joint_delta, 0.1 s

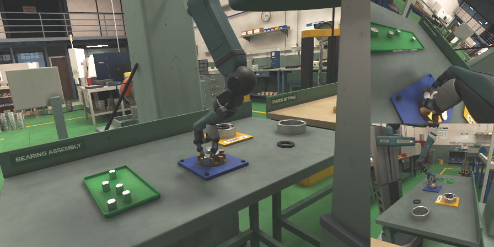R joints -33 83 124 -64 0, 328 194 55, 0 0 -100, 83 55 0, 11, tips 15 29 124, 15 65 126, 6 45 63. Torso joints 969. Base. Camera -348 425 318, 94 -24 -23, -27 -96 -9

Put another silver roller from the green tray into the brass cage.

R501500500500499507t500494500i500504500m500499504 B500500500
